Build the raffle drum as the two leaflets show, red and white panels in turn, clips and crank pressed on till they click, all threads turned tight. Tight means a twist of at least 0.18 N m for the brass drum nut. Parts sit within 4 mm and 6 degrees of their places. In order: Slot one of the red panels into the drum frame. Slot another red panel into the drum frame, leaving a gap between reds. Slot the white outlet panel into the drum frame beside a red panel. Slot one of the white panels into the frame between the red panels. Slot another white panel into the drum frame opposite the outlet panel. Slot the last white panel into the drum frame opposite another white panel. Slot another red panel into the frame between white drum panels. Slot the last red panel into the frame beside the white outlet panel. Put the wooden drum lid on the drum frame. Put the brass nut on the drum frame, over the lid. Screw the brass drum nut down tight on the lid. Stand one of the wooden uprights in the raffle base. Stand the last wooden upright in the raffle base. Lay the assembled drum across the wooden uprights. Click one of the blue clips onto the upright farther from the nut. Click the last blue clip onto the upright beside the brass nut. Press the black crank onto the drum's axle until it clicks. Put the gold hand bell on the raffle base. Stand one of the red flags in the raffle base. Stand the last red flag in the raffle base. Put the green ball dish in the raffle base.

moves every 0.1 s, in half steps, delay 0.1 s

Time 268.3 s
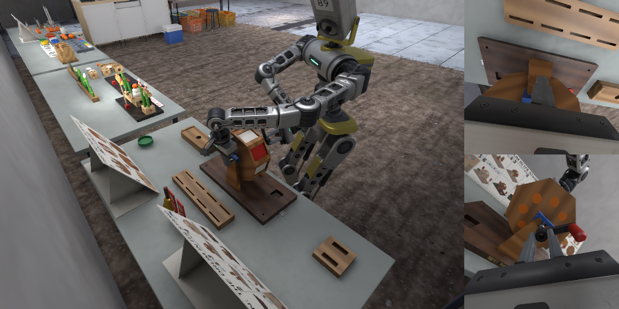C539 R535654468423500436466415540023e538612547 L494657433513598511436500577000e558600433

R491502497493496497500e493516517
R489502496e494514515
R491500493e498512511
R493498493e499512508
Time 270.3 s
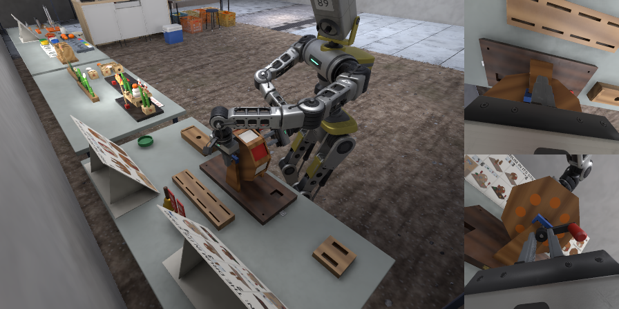C539 R530654464425499434464417543023e537623555 L494657433510599509435500576000e561600430

hold
R492502499502502498500 L496500503503502495500
R487504498e501512508 L494500503505502493500
R490504502502502498500e502518512 L497500505
R496504503499502496500e502520514
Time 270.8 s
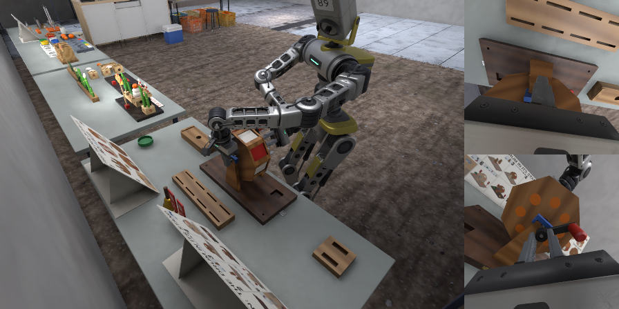C539 R530655464424499435464417543023e537624555 L494657433513599511436500577000e559600432

R498504502490502488500e508534521 L503502504502500498500
R498504500476502478500
R496504501464500470500
R498504500459500464500 L500500502
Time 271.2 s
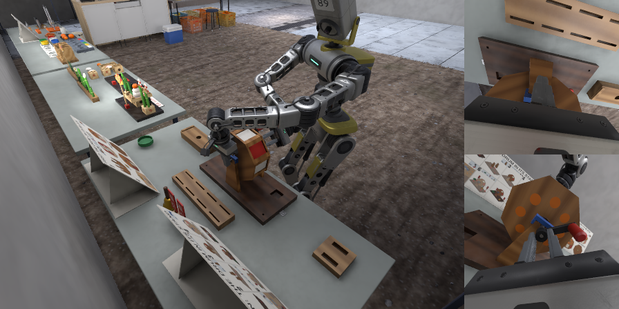C539 R530654464424499435458425551023e538630559 L494657433514598511436500577000e558600433

R498504500457500463500
R498504500457500463500
R498504500455502463500
R498504500455502461500
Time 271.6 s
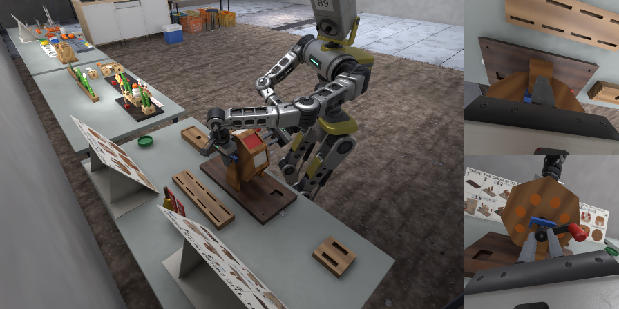C539 R530655464424499435442457569023e541636562 L494657433514598511436500577000e558600433

R498504500455500461500
R498504500455500463500
R500504498457500463500
R500504498457500463500
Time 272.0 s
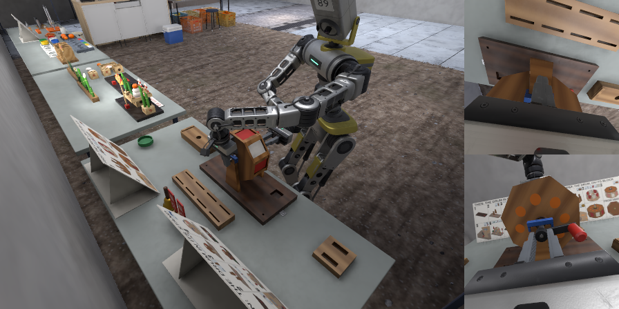C539 R530655464423499436436499577023e545642565 L494657433514598511436500577000e558600433

R498504500455500461500
R498502500455500461500
R498504500455500461500
R500504498455500463500
